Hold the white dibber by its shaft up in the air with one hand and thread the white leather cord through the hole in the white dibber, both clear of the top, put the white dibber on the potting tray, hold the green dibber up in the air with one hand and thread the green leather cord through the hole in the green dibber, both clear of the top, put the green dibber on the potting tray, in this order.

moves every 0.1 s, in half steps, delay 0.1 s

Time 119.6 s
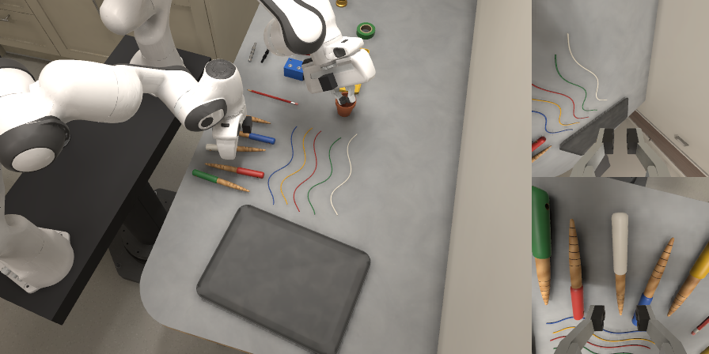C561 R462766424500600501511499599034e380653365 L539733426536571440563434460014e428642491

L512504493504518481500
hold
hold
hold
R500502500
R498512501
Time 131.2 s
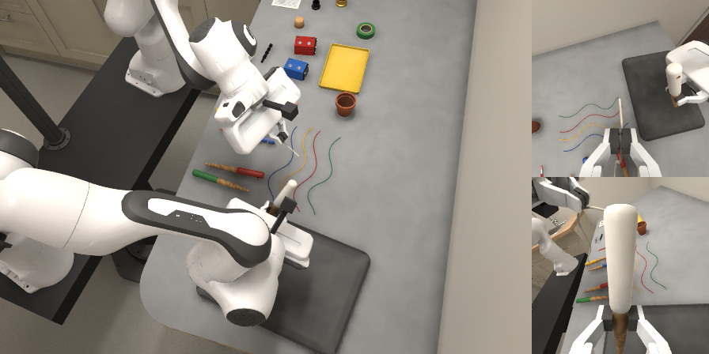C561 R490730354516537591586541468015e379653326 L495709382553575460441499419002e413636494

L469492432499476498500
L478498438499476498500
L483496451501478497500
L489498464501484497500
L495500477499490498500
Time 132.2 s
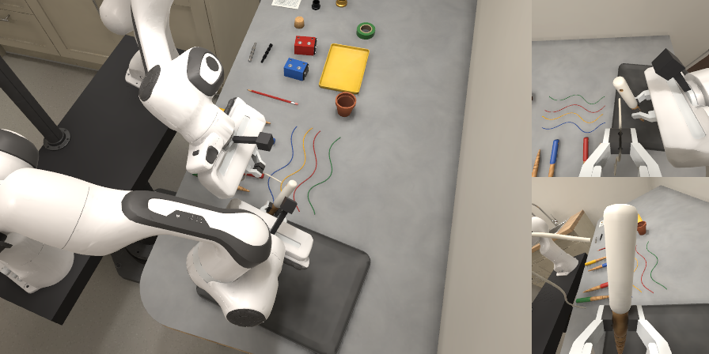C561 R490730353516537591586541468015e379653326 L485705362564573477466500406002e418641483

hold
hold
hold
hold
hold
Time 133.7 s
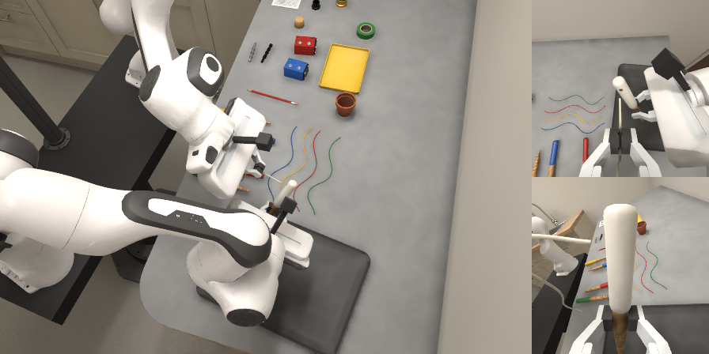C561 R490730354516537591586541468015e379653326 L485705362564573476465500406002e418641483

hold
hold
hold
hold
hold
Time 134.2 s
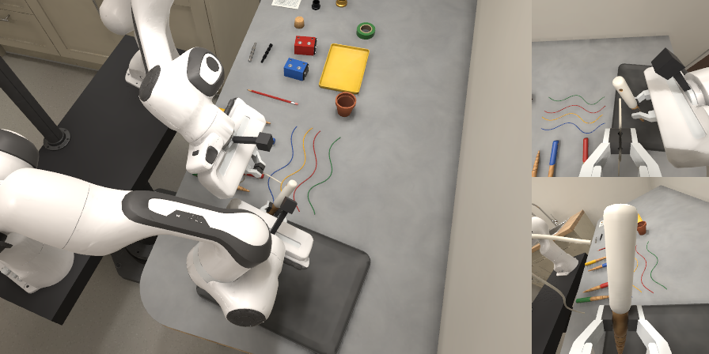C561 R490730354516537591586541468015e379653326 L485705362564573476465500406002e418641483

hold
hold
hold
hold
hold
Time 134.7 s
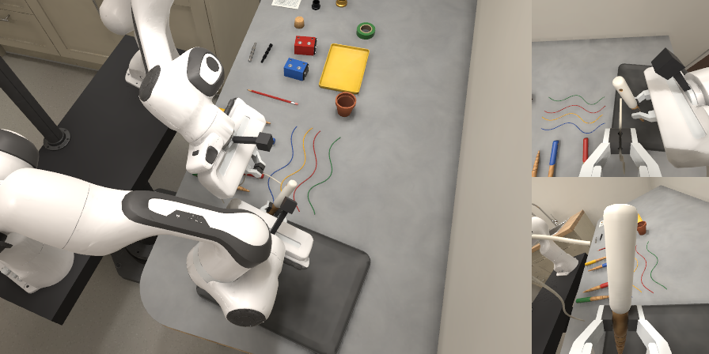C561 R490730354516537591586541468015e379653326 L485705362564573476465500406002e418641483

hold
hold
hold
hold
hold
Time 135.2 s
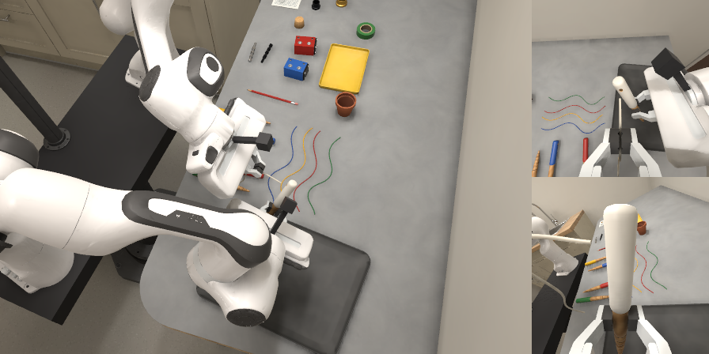C561 R490730354516537591586541468015e379653326 L485705362564573476465500406002e418641483

hold
hold
hold
hold
hold
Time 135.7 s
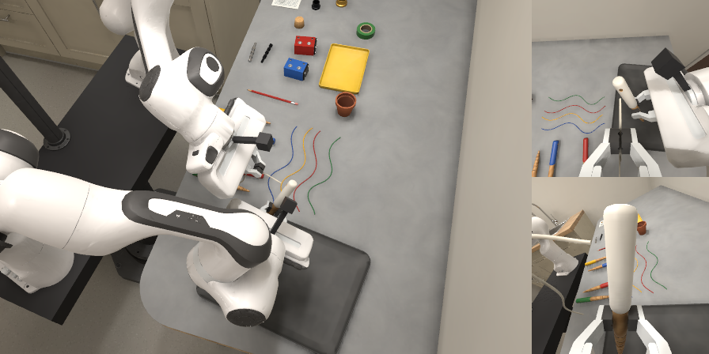C561 R490730354516537591586541468015e379653326 L485705362564573476465500406002e418641483

hold
hold
hold
hold
hold
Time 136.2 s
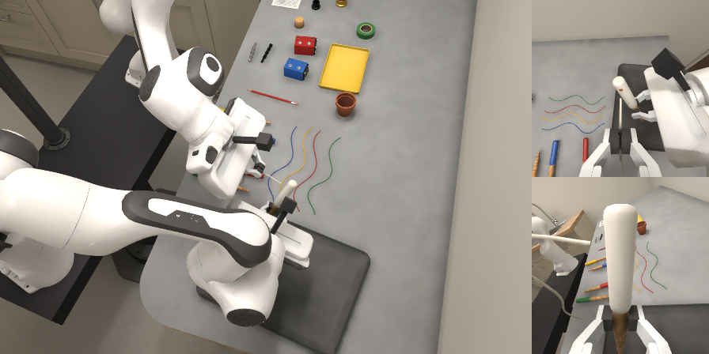C561 R490730354516537591586541468015e379653326 L485705362564573476465500406002e418641483

hold
hold
hold
hold
hold
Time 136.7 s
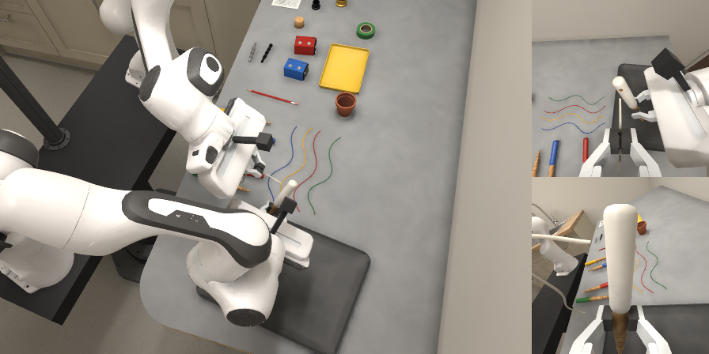C561 R490730354516537591586541468015e379653326 L485705362564573476465500406002e418641483

hold
hold
hold
hold
hold
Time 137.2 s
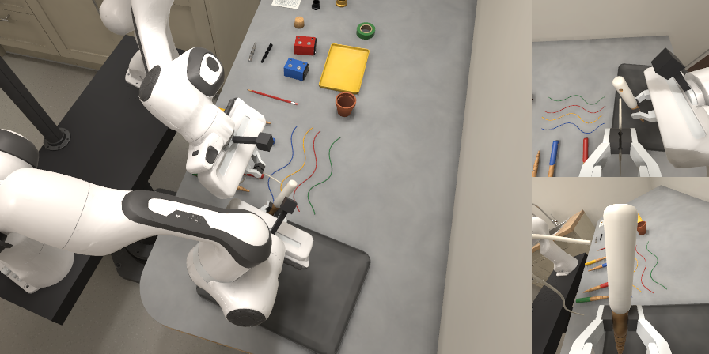C561 R490730354516537591586541468015e379653326 L485705362564573476465500406002e418641483

hold
L503496498
L508494495
L508496495
L508498497
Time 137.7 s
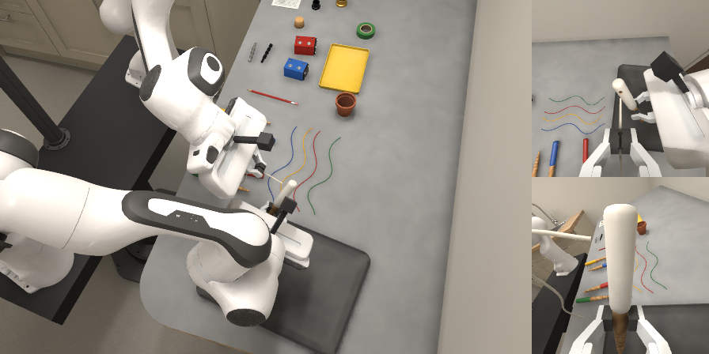C561 R490730354516537591586541468015e379653326 L486705362564573476465500406002e419641483

L503496498
L502498499
hold
hold
hold
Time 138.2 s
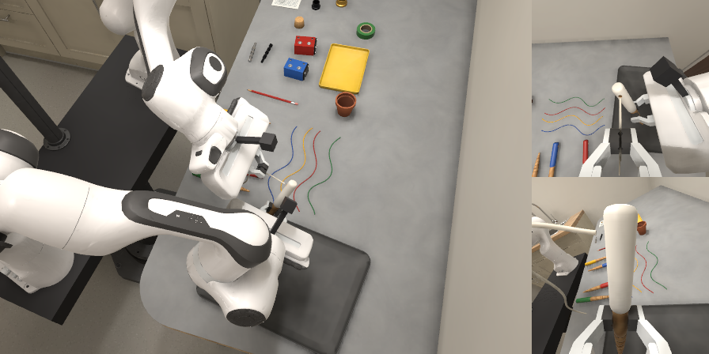C561 R490730354516537591586541468015e379653326 L487704361564573476465500406002e419641483

hold
hold
hold
hold
hold
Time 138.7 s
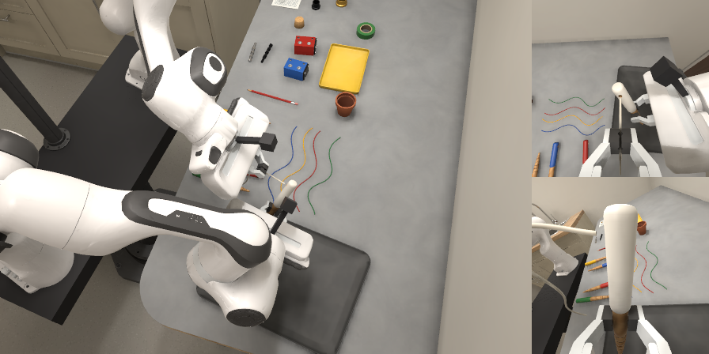C561 R490730354516537591586541468015e379653326 L487704361564573476465500406002e419641483

hold
hold
hold
hold
hold
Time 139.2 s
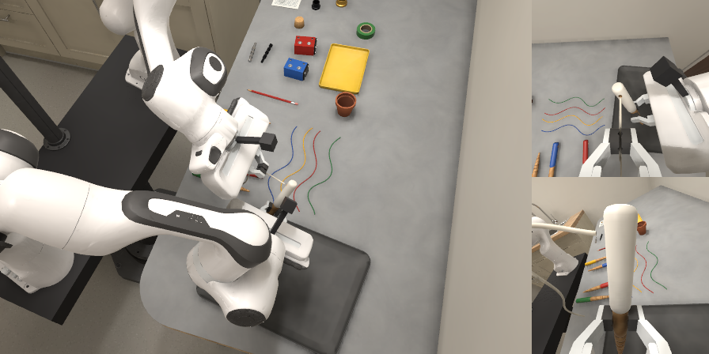C561 R490730354516537591586541468015e379653326 L487704361564573476465500406002e419641483

hold
hold
hold
hold
hold
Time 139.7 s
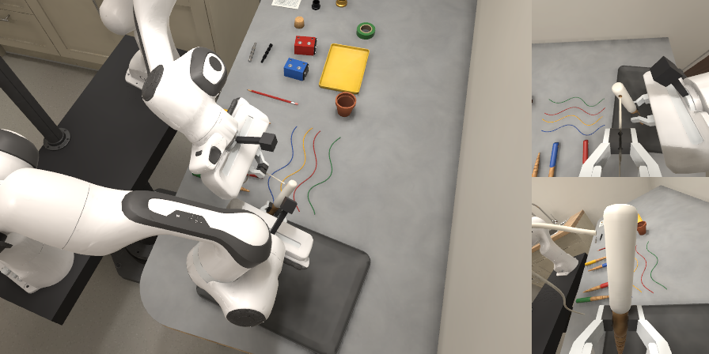C561 R490730354516537591586541468015e379653326 L487704361564573476465500406002e419641483

hold
hold
L504502500
L508506497
L511506495
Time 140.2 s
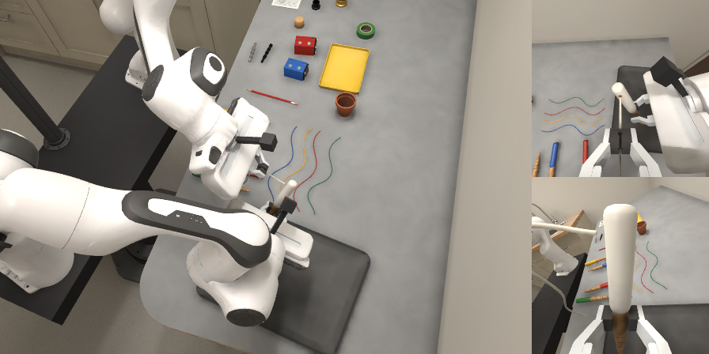C561 R490730354516537591586541468015e379653326 L487704361564573476465500406002e419641483

L511504495
L513506494
L517510494
L521514492
L522514493499500498500
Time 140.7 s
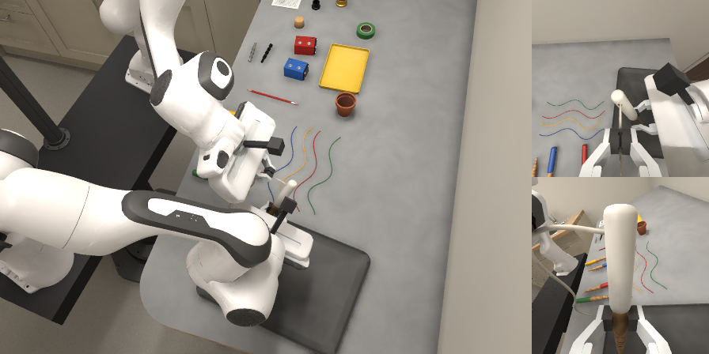C561 R490730354516537591586541468015e379653326 L491706360564573477465500406002e422643481

L521514492
L521512492499500498500
L519510493499500498500
L514506496
L506502498
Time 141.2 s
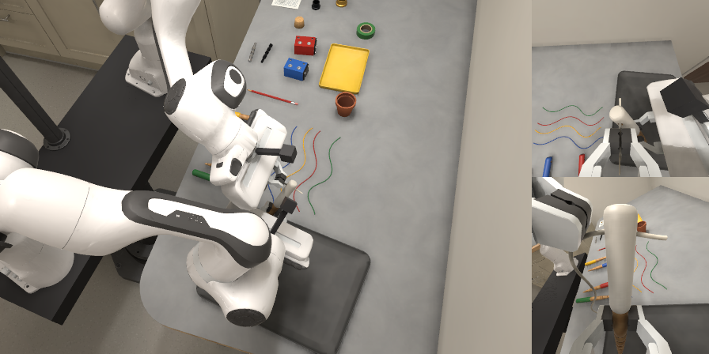C561 R490730354516537591586541468015e379653326 L497710358565572476465500406002e426646478

hold
hold
hold
hold
hold
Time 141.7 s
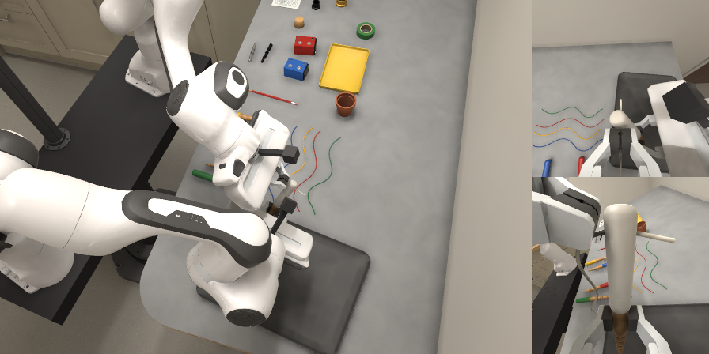C561 R490730354516537591586541468015e379653326 L497710357565572476465500406002e427647477

hold
hold
hold
hold
hold
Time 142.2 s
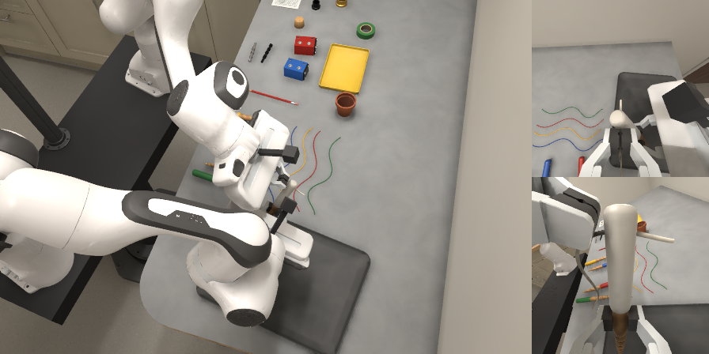C561 R490730354516537591586541468015e379653326 L497710357565572476465500406002e427647477

hold
hold
hold
hold
L502500499500500500518
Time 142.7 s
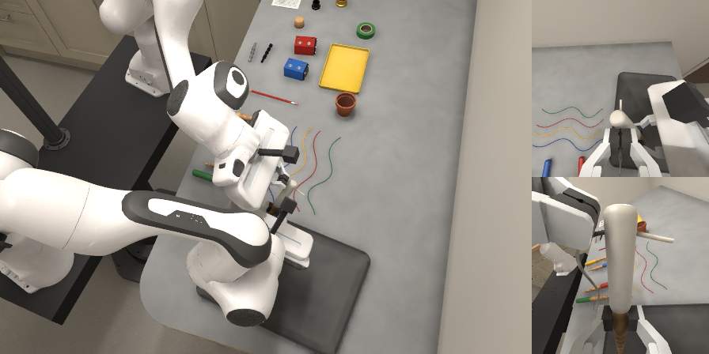C561 R490730354516537591586541468015e379653326 L497710357565572476465500406002e427647477

hold
hold
hold
hold
hold
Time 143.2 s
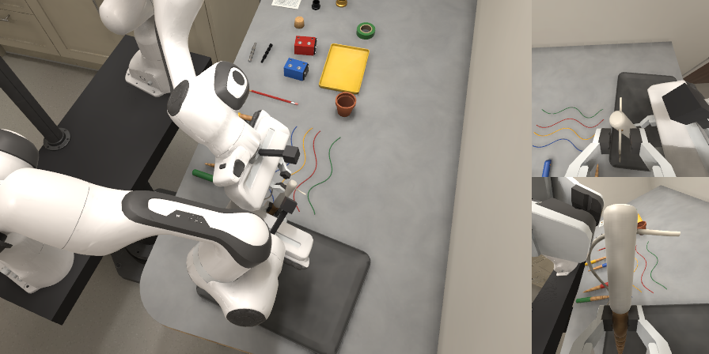C561 R490730354516537591586541468015e379653326 L497710357565572476465500406020e427647477

L500494500497500507500
L504484500492500521500
L513478501487500539500
L521478503480500555500e539508525
L527486505475500565500
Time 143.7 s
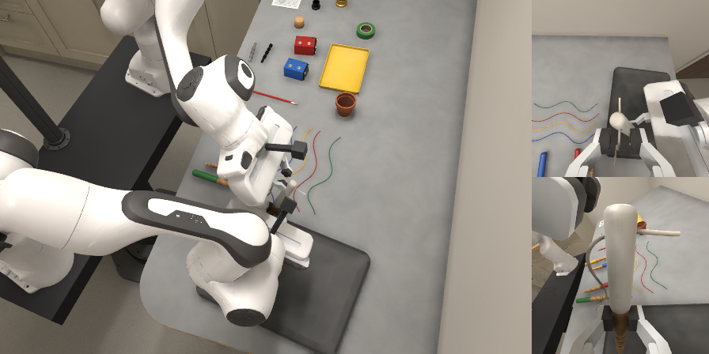C561 R490730354516537591586541468015e379653326 L498707357553580472466489407020e429647479

L529496505476500570500
L527510502476500567500
L526522496476500563500
L519530493479500556500
L505536485484500546500
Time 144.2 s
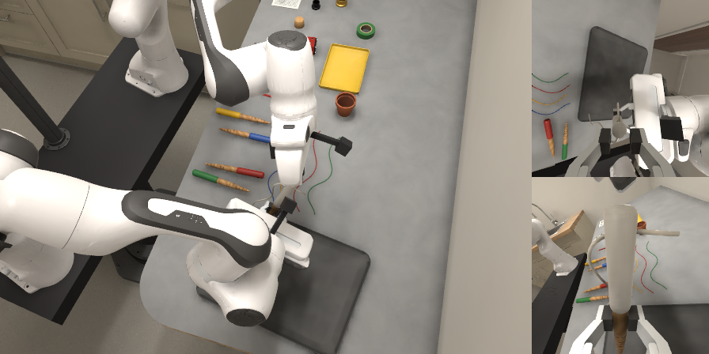C561 R490730354516537591586541468015e379653326 L505708358501587451485452413020e445654485

L494534480489500531500
L493530481
L494522487
L495512492
L498506497500500500480
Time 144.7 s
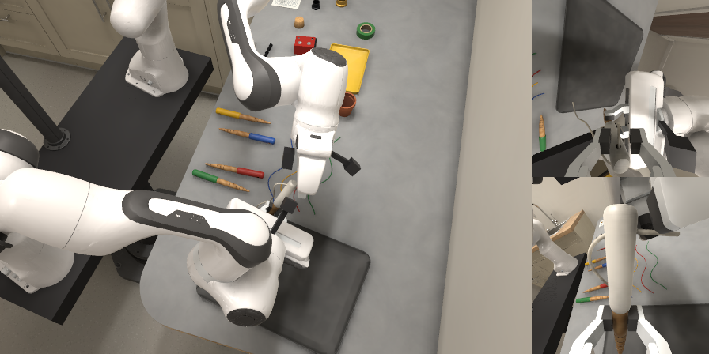C561 R490730354516537591586541468015e379653326 L505716354481581444497442418020e454663484

hold
L500502500
hold
hold
hold
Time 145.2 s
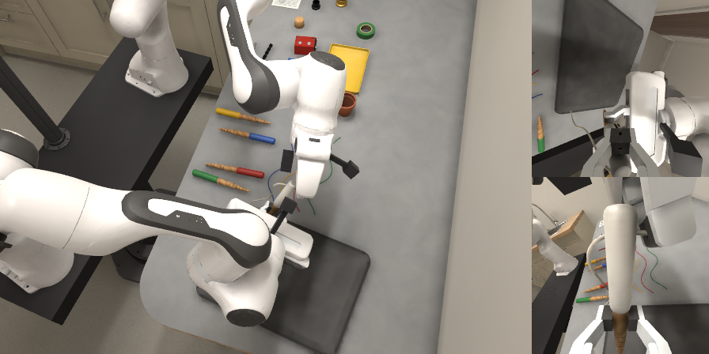C561 R490730353516537591586541468015e379653326 L505717353481581444497442418000e454664484

hold
hold
L504500500
L515504498
L527508495501500497500
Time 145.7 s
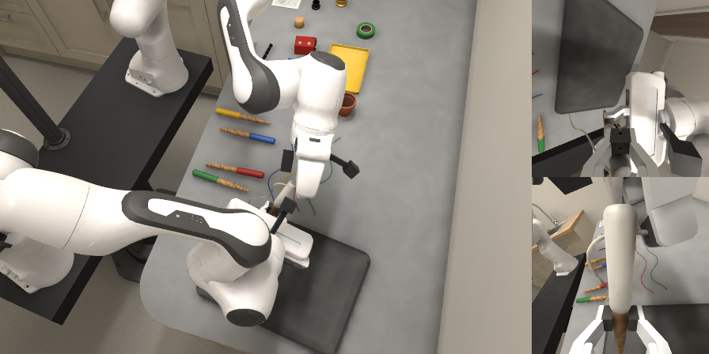C561 R490730354516537591586541468015e379653326 L505717353481581444497442418000e454664483

L539508490500496493500
L546508487500490486500
L559512484501486478500
L563512479500484474500
L565512476500484474500
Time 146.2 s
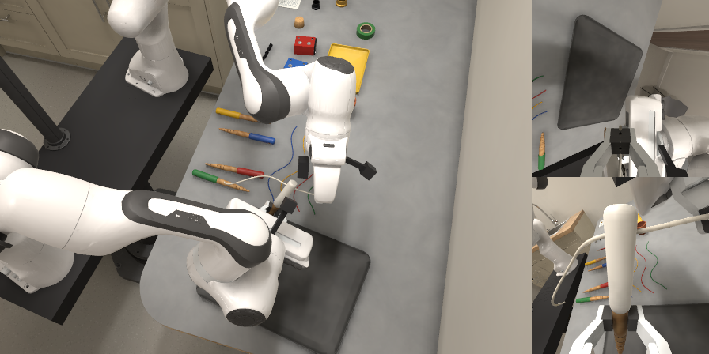C561 R490730354516537591586541468015e379653326 L517719350493582444497443418000e455669478

L557510478501486476500
L546508483501488478500
L529504489500492486500
L513502494
L503500498499498498500
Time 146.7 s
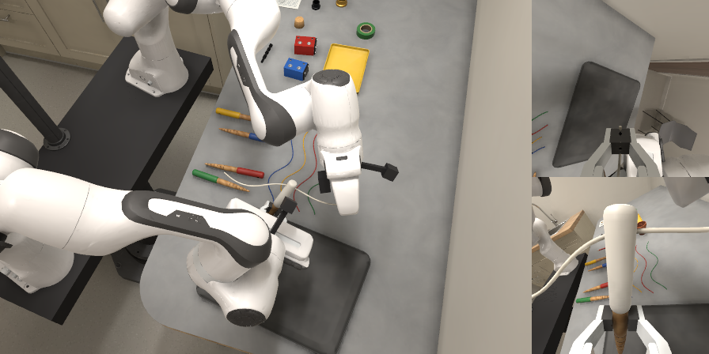C561 R490730354516537591586541468015e379653326 L531722346514582445495445416000e455676470

L500498500499498498500
hold
L500500500
hold
hold
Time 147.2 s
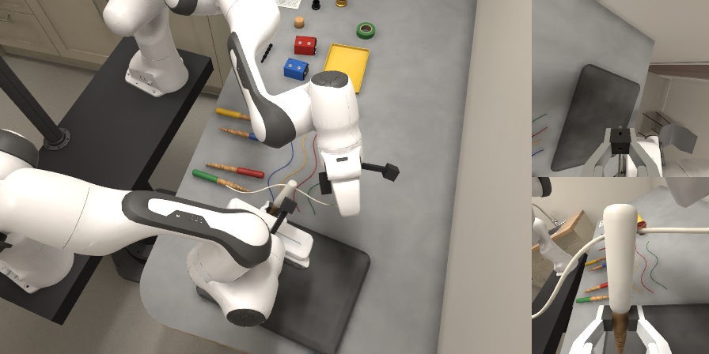C561 R490730354516537591586541468015e379653326 L531722346516582445495445417000e454676470

hold
hold
hold
hold
hold
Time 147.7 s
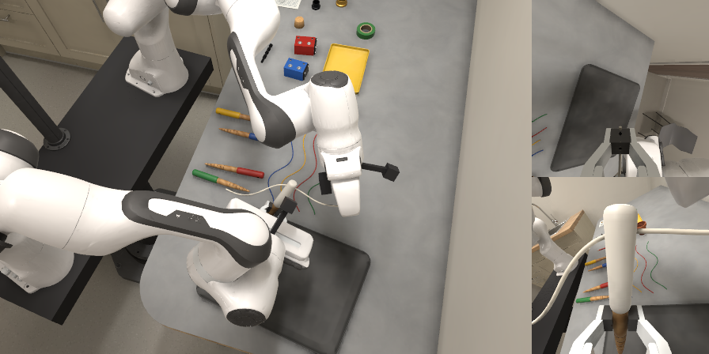C561 R490730354516537591586541468015e379653326 L531722346516582445495445417000e454676470

hold
hold
hold
hold
hold
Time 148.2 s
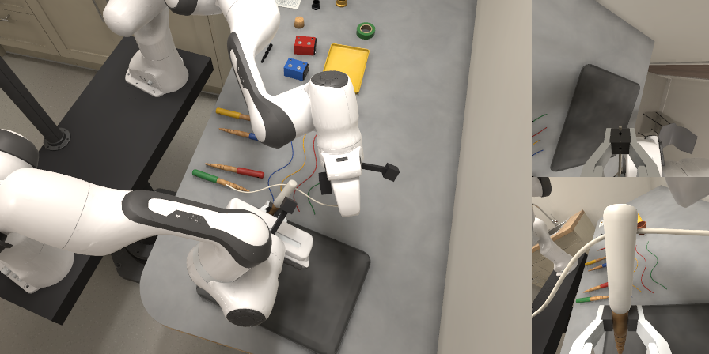C561 R490730354516537591586541468015e379653326 L531722346516582445495445417000e454676470

hold
hold
hold
hold
hold
